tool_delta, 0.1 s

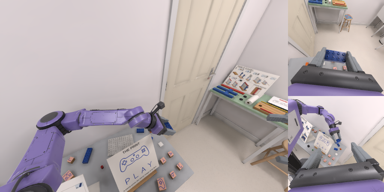R 341 236 142, -79 39 48, 32 -41 85, 94. L 127 436 321, 76 61 23, 29 0 -96, 62. Base. Head 18 37. Camera 764, 0 60 80, 100 0 0

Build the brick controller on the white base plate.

R500500501 L499500500500500500490 B520501572
